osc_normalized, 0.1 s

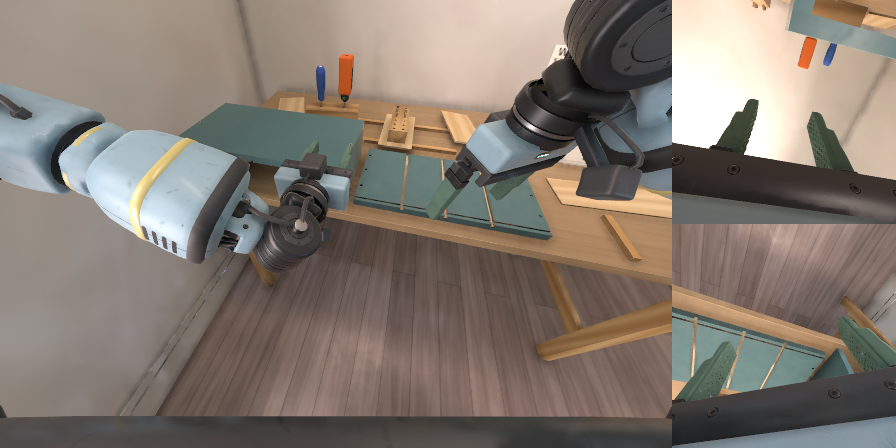R 468 -196 192, 16 6 -98, -35 94 0, 110. L 595 9 192, 97 -26 1, 26 97 0, 54. Base. Head 0 50. Camera 227 0 423, 64 0 -77, 0 -100 0

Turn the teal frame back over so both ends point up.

[0.000, 0.000, 0.000, 0.000, 0.000, 0.000, -1.00, 0.000, 0.000, -0.136, 0.007, 0.000, 0.000, 0.11, 0.000, 0.000, 0.000, 0.000, 0.000]
